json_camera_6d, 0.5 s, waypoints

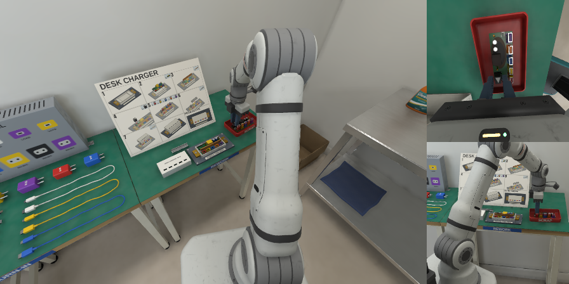R 102 -97 835, 0 67 75, 58 61 -54, 19. Camera 1390, 0 -67 -74
{"arm": {"position": [0.102, -0.097, 0.835], "rotation": [0.817, -0.431, 0.385, 0.577, 0.610, -0.543], "gripper": 0.019}}

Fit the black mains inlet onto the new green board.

{"arm": {"position": [0.102, -0.097, 0.835], "rotation": [0.815, -0.434, 0.385, 0.580, 0.610, -0.540], "gripper": 0.000}}
